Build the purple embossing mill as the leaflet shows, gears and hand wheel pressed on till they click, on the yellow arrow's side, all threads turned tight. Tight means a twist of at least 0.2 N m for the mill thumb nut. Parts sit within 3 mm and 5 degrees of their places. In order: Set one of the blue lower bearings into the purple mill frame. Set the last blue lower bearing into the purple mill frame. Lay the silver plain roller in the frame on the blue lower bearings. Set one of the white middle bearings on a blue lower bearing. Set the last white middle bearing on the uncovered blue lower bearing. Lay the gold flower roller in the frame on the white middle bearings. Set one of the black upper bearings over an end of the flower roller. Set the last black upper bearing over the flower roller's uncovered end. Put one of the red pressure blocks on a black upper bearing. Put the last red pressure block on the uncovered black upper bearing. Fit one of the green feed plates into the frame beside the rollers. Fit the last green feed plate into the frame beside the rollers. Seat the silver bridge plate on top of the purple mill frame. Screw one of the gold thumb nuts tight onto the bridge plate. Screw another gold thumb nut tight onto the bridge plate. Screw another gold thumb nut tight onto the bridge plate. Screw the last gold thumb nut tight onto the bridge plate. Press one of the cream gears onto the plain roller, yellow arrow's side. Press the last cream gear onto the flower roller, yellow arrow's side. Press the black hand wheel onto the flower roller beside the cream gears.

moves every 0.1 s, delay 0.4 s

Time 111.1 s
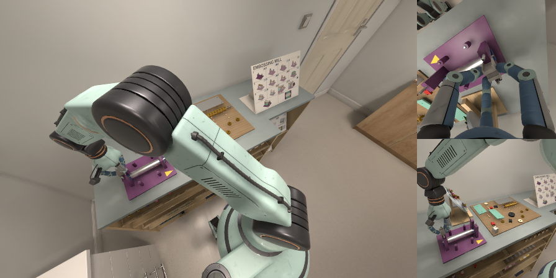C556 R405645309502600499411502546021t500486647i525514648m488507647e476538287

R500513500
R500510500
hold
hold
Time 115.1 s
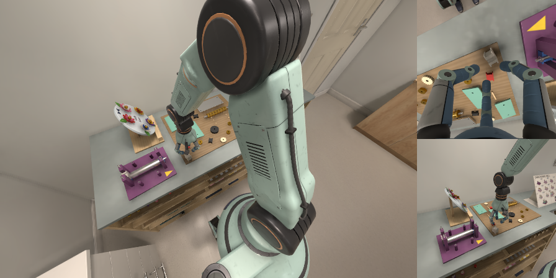C556 R475652339500600499407500538039t500477647i531518647m480511647e511520299

hold
hold
Rt500504501i502501500m503498501
hold
Rt500504501
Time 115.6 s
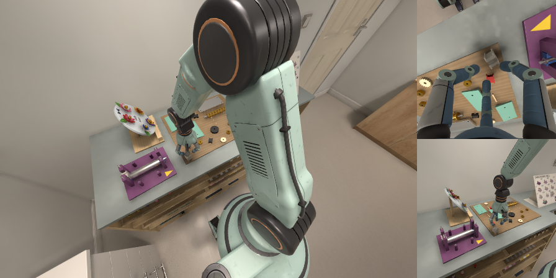C556 R475654339500600500407500538039t500477647i531518647m480511647e510521300

Rt500506499m504498500
Rt500506499m505498499
Rm505497499
hold
hold
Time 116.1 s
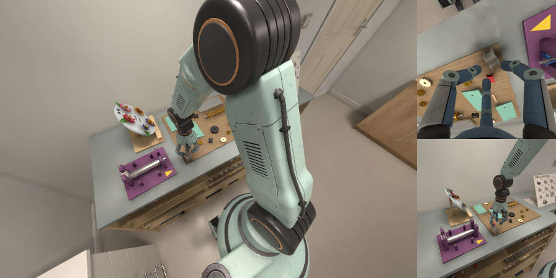C556 R475654339500600500407500538035t500481648i533519647m483510648e510521300

hold
R500508499500497501500
R501517498500495501500
R501519499500497500500
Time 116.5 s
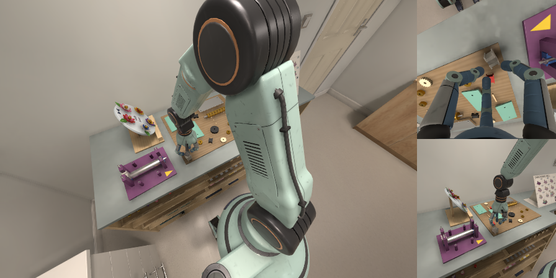C556 R475654339500600500407500538028t500487647i533519647m488507647e510521300

R500517499
R500515499500499500500
R500513499
R500507500
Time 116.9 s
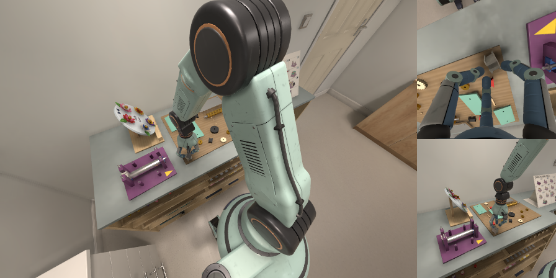C556 R475658338500600500406500534027t500487647i533519647m488507647e509523302

hold
hold
R500500500i496497500
Ri496498501
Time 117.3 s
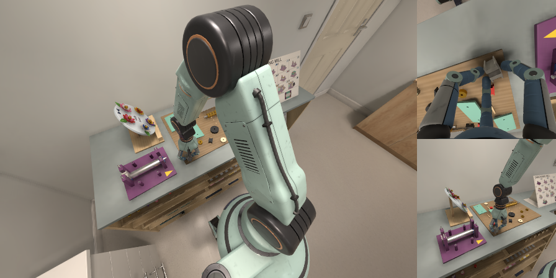C556 R475665338500600499406500533027t500487647i533519647m488507647e505526306

Ri496498501
Ri496498500
Ri495497500
Ri495497499
Ri495497499
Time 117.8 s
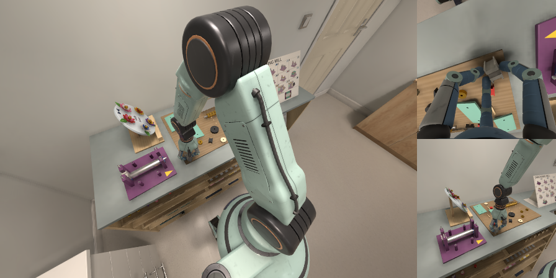C556 R475665338500600499406500533025t500487647i530517647m488507647e505527306

Ri495497499
Ri495496499m500501500
Ri494496499m501502500
Rt500500499i494496498
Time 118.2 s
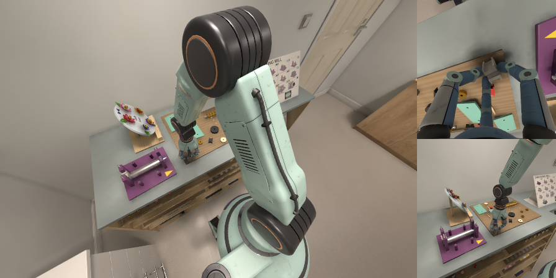C556 R475665338500600499406500533022t500487647i526515647m488506647e505527306

Ri493496498m502503499
Rm503503499
R500495500
R500489500
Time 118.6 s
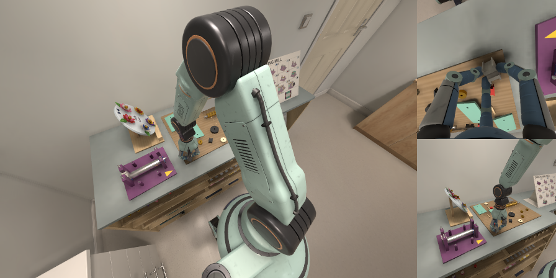C556 R475665338500600499406500533022t500486647i525514648m488506647e505527306

R500482500
R500479500
R500480500
R500485500
